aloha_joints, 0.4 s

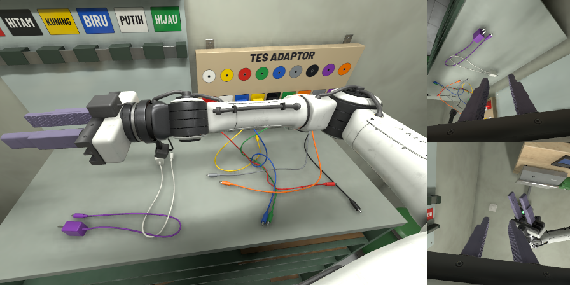R joints 79 30 -82 113 28 -14 53, 470 159 315, 33 94 -4, -94 33 -3, 40. L joints 75 84 -56 105 -62 74 144, 468 317 261, 38 -57 -73, 84 53 2, 40. Torso joints 377. Base. Head -22 43. Camera 147 -31 501, 68 -27 -68, -38 -93 0
[1.311, 1.464, -0.971, 1.829, -1.079, 1.284, 2.507, 0.32, 1.380, 0.518, -1.439, 1.967, 0.483, -0.240, 0.917, 0.31, 0.377, 0.000, 0.000, 0.000, -0.385, 0.752]

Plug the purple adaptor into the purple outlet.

[1.308, 1.463, -0.963, 1.827, -1.079, 1.288, 2.508, 0.32, 1.653, 0.319, -1.769, 1.874, 0.749, -0.297, 0.964, 0.31, 0.375, 0.000, 0.000, 0.000, -0.384, 0.752]
